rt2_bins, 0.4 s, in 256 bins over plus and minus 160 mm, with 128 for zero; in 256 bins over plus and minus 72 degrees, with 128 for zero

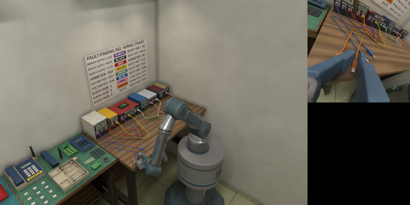R 271 372 19, 83 -41 -39, -39 -91 14, 11. Base. Camera -512 1146 1087, 56 -66 -51, -77 -64 -1

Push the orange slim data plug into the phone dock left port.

0 129 132 142 128 128 128 230 128 128 128
